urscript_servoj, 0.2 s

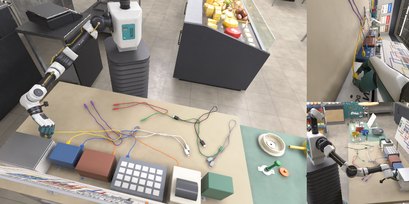R joints 25 52 62 88 -53 -110, 548 -590 51, 61 -34 -71, 49 87 1, 2, tips 16 35 123, 16 60 126, 6 45 62, -10 43 55, -22 42 50. Torso joints 328. Base. Camera 1145 -221 910, -61 26 -75, 32 95 7
servoj([0.4368, 0.9074, 1.0862, 1.5295, -0.9308, -1.9258])
rq_move(249)
set_thumb([0.016, 0.035, 0.123])
set_index([0.016, 0.060, 0.126])
set_middle([0.006, 0.045, 0.062])
set_ring([-0.010, 0.043, 0.055])
set_little([-0.022, 0.042, 0.050])
set_torso([0.328])
set_base([0.000, 0.000, 0.0000])

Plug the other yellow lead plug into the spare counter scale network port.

servoj([0.5110, 0.8837, 0.9964, 1.5029, -0.9561, -1.9787])
rq_move(255)
set_thumb([0.019, 0.068, 0.107])
set_index([0.024, 0.023, 0.105])
set_ring([-0.010, 0.043, 0.056])
set_base([0.000, 0.000, -0.0004])
